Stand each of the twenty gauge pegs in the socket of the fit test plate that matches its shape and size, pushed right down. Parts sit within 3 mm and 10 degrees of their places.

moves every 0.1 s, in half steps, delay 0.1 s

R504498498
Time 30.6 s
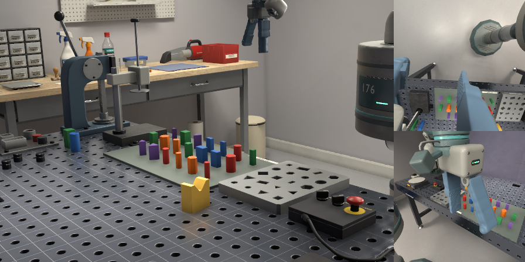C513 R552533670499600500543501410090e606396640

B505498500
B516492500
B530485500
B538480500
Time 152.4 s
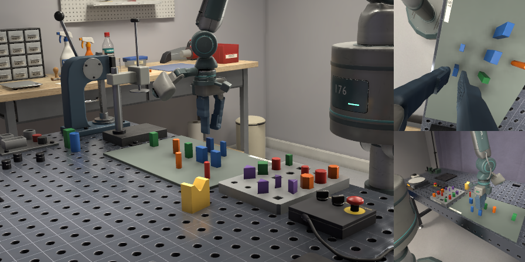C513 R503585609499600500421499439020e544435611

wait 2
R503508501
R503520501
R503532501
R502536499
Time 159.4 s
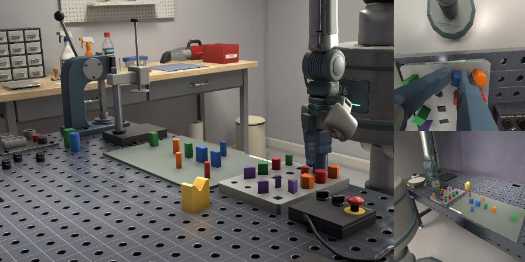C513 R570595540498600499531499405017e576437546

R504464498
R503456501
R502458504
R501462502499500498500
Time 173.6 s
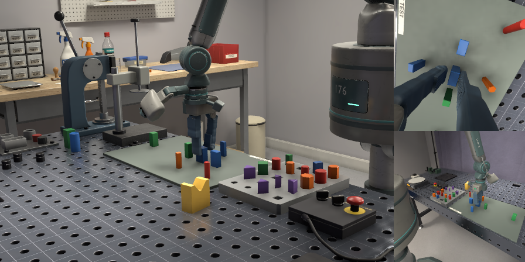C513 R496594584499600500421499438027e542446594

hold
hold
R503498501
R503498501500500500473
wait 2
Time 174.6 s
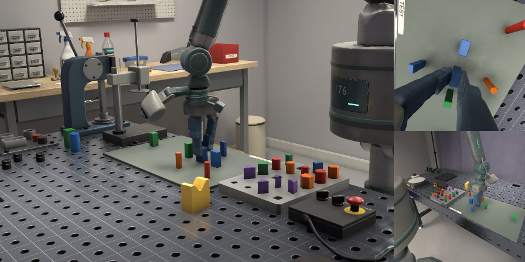C513 R496594585499600500421499438017e541446595

R502474499
R502458499
R504444500
R516436492500498500500
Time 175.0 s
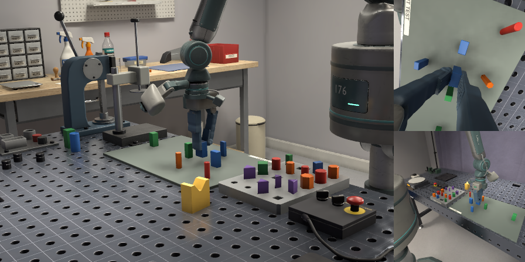C513 R496589584499600500421499438017e543443595

R537430479500494500500
R563442466500490500500
R583464456500488500500
R593484449500488500500
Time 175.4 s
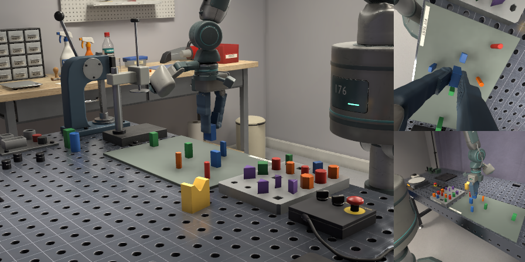C513 R505577580498600500424498435017e550430593

R596494445499488498500
R597496447497488499500
R596498450498488501500
R596498450498490501500
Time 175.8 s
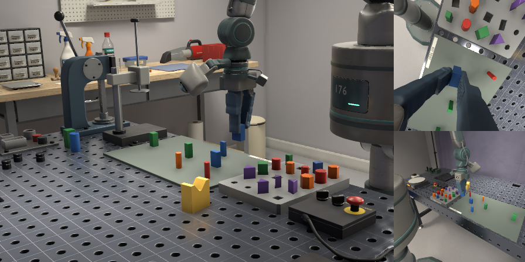C513 R524576569497600499430497428017e557424584

R597498447500490500500
R597498447499488498500
R595498448499488498500
R592506452498488501500
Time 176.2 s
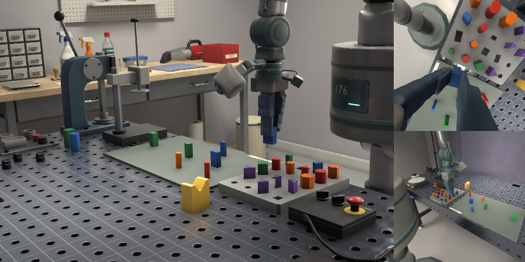C513 R546576557497600498437497423017e567420571

R589518453498488501500
R571532462
R544544476499496498500
R521546492500498500500
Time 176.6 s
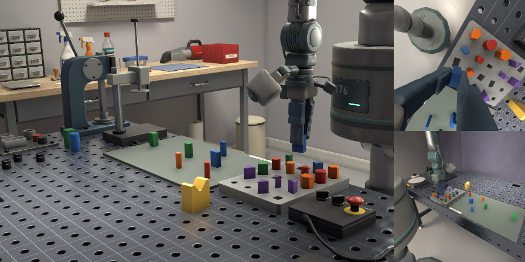C513 R559581549497600497441496419017e572422562

R508538498
R503522501
R502508504
hold
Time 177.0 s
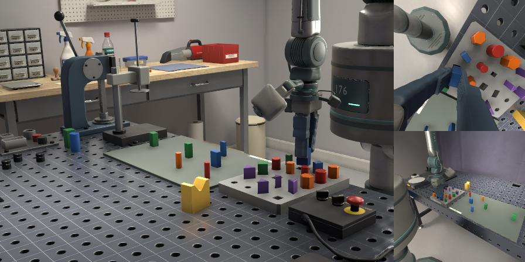C513 R561588548497600497442496419017e570429557

hold
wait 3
R500498504
hold
hold
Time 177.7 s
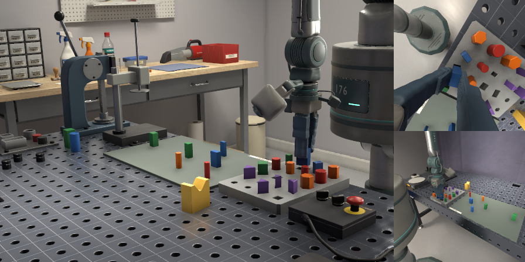C513 R561588549497600497442496419017e570429557

hold
R501504502
R501510502502498499500
R501514502
R500512500
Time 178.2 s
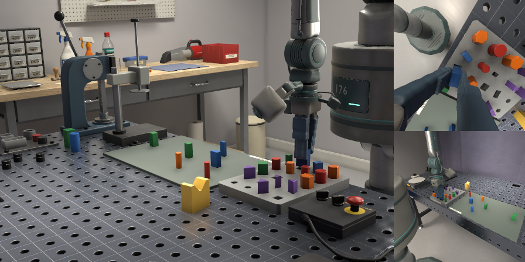C513 R560589549497600498442497418017e569431557

R500514500
R501516502
R501522502
R501518502
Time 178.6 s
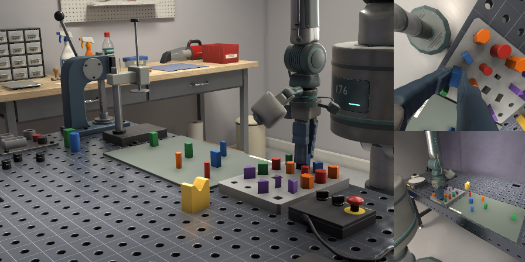C513 R560593549497600498442497418017e568434555

hold
hold
R501504502498500501510
R501504502498500501506
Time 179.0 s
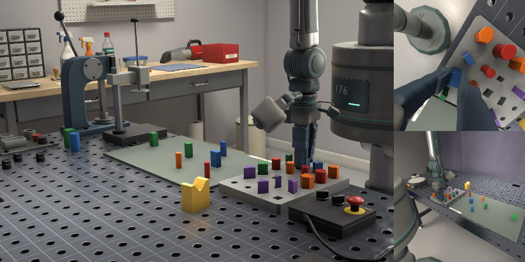C513 R560595549498600498442497418017e567436554

hold
hold
R501496502
R500490500
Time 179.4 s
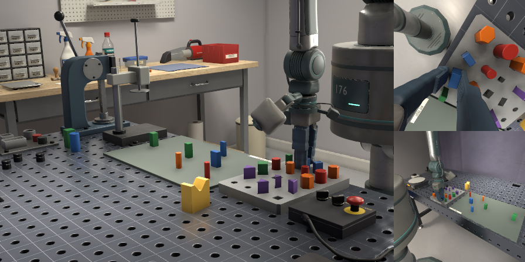C513 R560596548498600498442497418023e567437554

R499486498
R500474500
R501458502
R501440502
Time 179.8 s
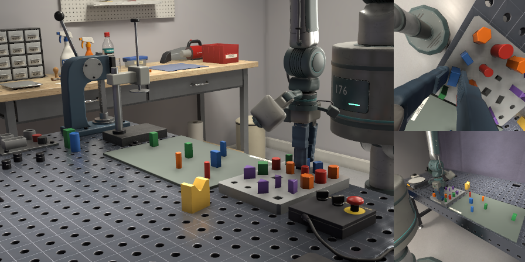C513 R560593548497600498442496418023e568434555

R498432505500500500496
R478436527502504499500
R453448550502508499500
R434468569502512499500
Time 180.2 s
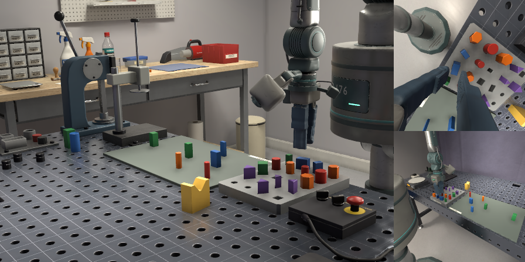C513 R559581550497600498442497419022e572423561

R428486576500512500500
R426496580500514500500
R426498580500514500500
R426498580502512499500
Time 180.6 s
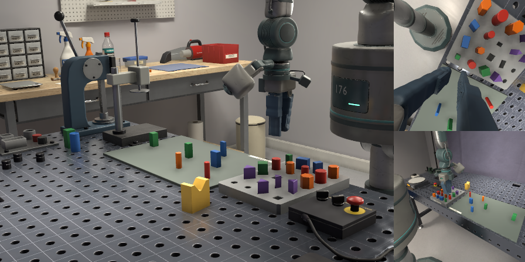C513 R544577564498600498435497424019e564420576

R427498577502512499500
R427498577502512499500
R427500577503514501500
R428504576501514502500
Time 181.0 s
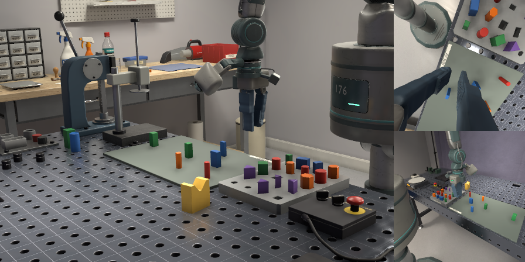C513 R529577580499600499428498430019e557422590

R435510571501512502500
R446522558502510499500
R461530542503508501500
R478532522
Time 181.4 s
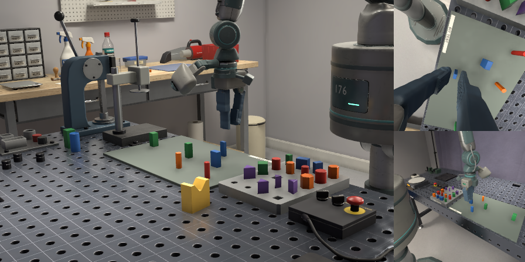C513 R515579594500600499423499437019e550427601

R493524508
R501514502
hold
R502498499500500500500
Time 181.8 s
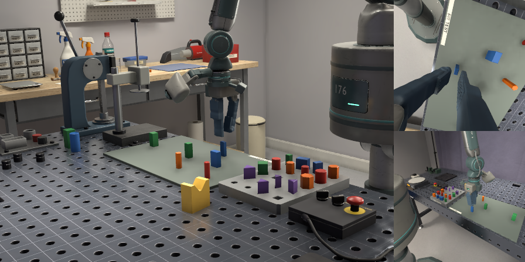C513 R512585597499600500421499438019e547432603

hold
hold
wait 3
R505496497
hold
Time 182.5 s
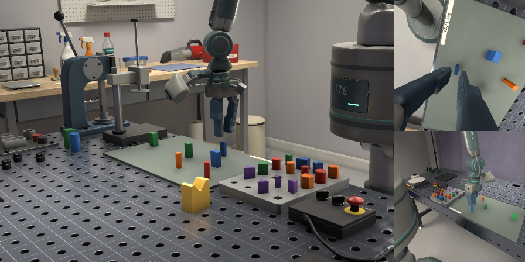C513 R512585597499600500421499438019e547432603

hold
hold
R502508499
R502522499
R502534499
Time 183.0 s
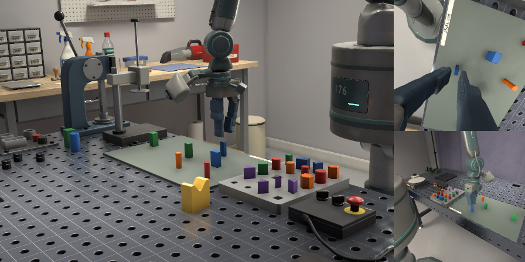C513 R512585597499600500421499438019e547432602

R503536501
R504530500
R504522500
R504510500
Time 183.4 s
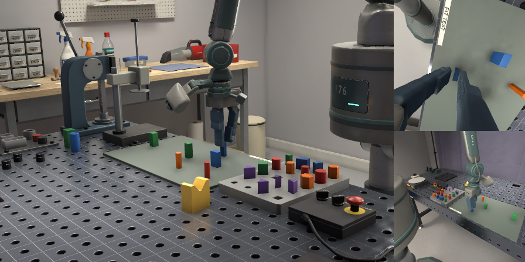C513 R512593597499600500421499438019e543438602

R505504502
hold
hold
hold
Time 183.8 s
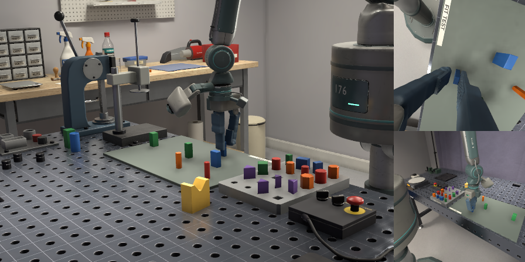C513 R513595598499600500421499438019e543440602

R502496499500500500481
hold
hold
hold
hold
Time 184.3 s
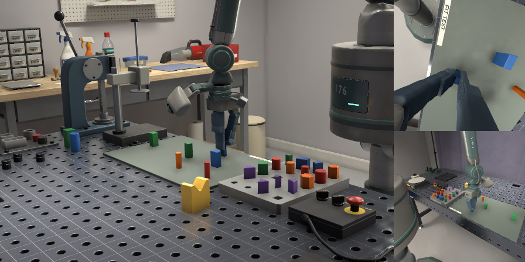C513 R513594598499600500421499438009e543440602

hold
R503490501
R503474501
R502456499
R504442498
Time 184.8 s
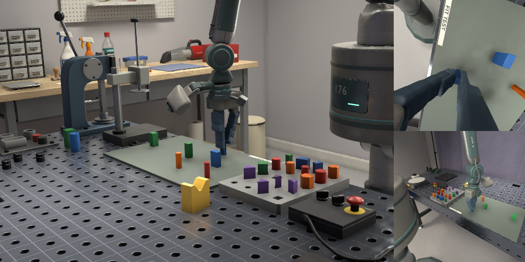C513 R513593598499600500421499438008e544438602

R509438491500492500500
R513438478500480500500
R523448462500470500500
R530464447500464500500
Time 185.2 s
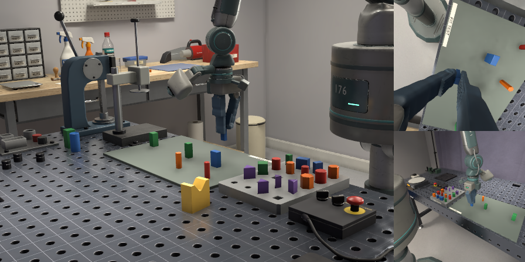C513 R514581596499600500425499433008e549428602

R534480438500462500500
R535490436500462500500
R537494435497460499500
R537496435497460499500
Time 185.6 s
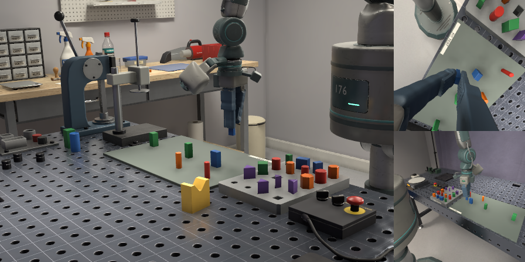C513 R520576584498600500445499416008e554423594

R537496435497460499500
R537498435498462501500
R537498435498462501500
R537498435498460501500
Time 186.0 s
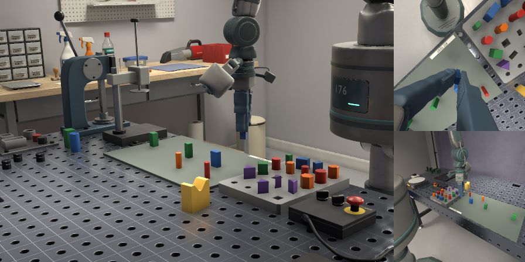C513 R527576571499600499471498404008e558422584

R538496436499460498500
R538498436499462498500
R535498436497462499500
R535498436497460499500
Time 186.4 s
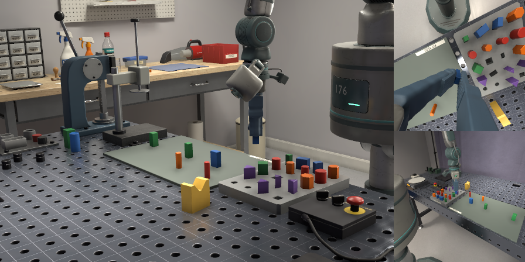C513 R534576558499600498498498400008e563422575

R536498437497460499500
R536498437498460501500
R535498436498460501500
R535500436499462498500
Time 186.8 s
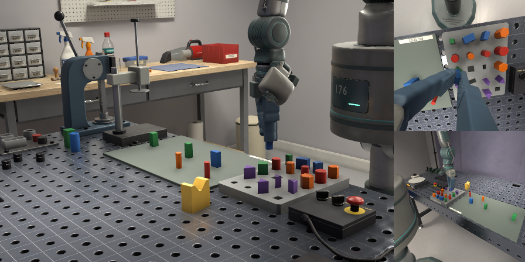C513 R541576544500600498527498404008e568423566

R536506437499462498500
R535514440497460499500
R530526449497466499500
R521542462499476498500
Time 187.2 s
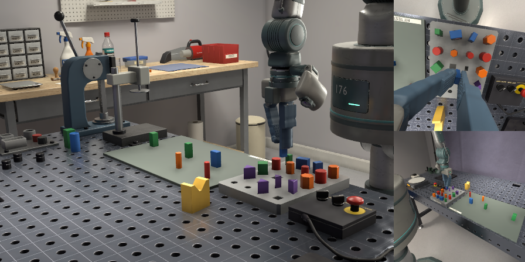C513 R548578531500600497552498415008e573425557

R512546479499486498500
R505540493
R501524502498500501500
hold
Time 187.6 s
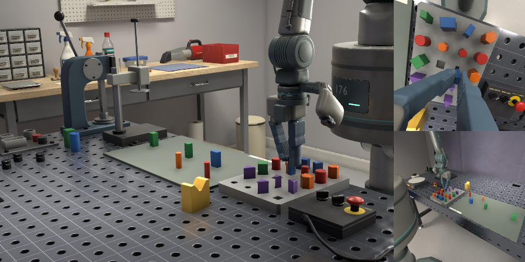C513 R551587525502600498562497422008e573433551

hold
hold
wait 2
R500498504
hold
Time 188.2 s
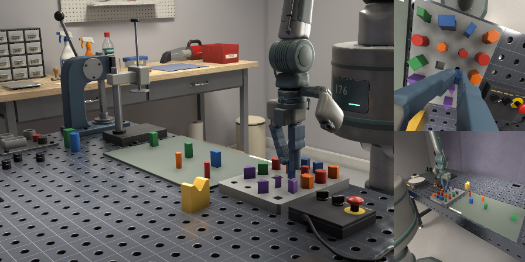C513 R551588525501600497562497421008e572434550

hold
R500496504
hold
hold
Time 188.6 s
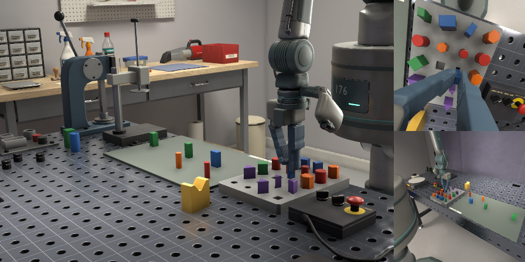C513 R551588526501600497562497421008e572434551

R502504504
R504510503
R503512501
R501512502
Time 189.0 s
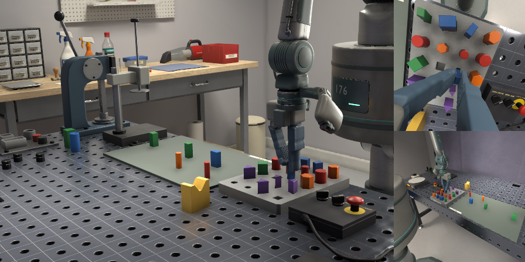C513 R551589526501600497562497421008e572436550

R501514502
R502516504
R502520504
R502518504
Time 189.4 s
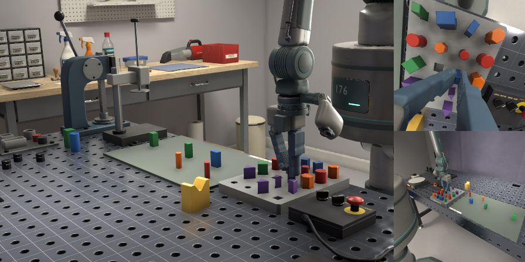C513 R551592525501600497562497421008e571438549

R502510504
hold
hold
R502502504500500500510
R502502504500500500506
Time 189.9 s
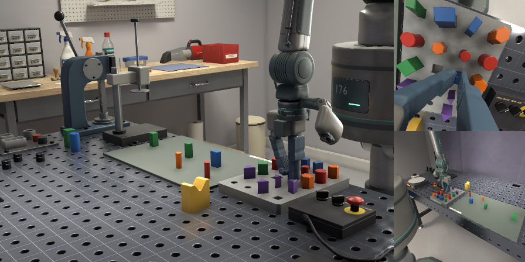C513 R551595526501600497562497421008e570440549

hold
hold
R501494502
R503490501
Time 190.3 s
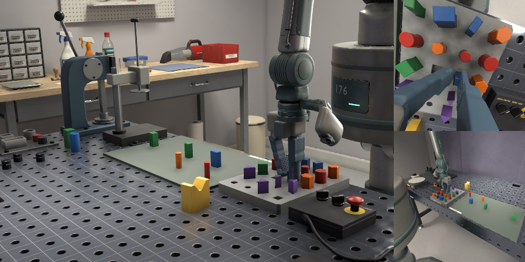C513 R551595526501600497562497422014e570440548

R502480499
R502466499
R503448501
R502434504
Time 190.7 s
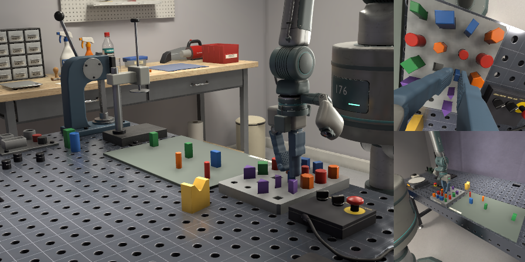C513 R551591525501600497562497421014e571437549

R487430518500500500515
R464438545
R442458572
R430478589
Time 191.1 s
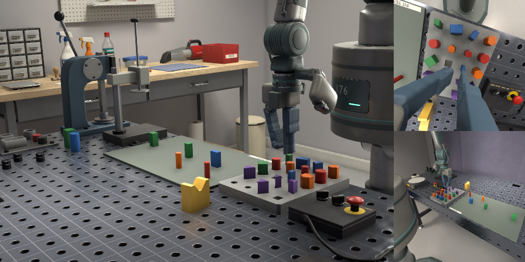C513 R547578531501600497562497422020e573427556

R426492593
R426496593
R426498593
R426498593
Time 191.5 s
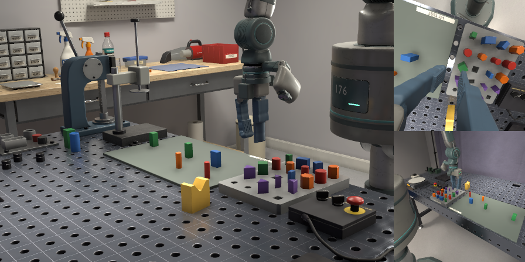C513 R531576549501600497562497422029e564425570

R426500593503502501500
R426498593
R425498591
R425498591502500504500
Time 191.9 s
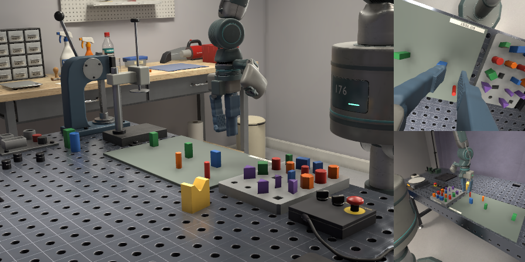C513 R516576568502600497561497421029e556427583

R425498591
R425498591
R425498591
R427500590503502501500
